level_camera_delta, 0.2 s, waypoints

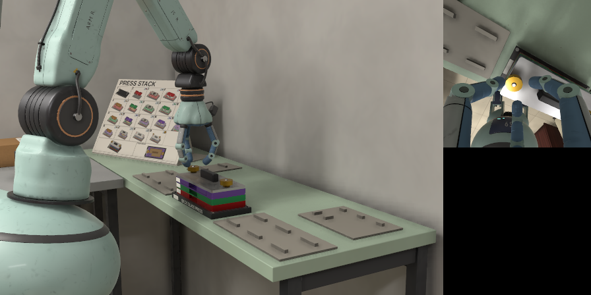R -74 275 1391, 0 100 0, 44 0 -90, 42, tips 0 -29 146, 25 14 146, -25 15 146. Base. Camera 374, 0 17 98, 100 2 0

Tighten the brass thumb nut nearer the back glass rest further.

R510491482500472501501t500500500i500500500m500500500 B500500500
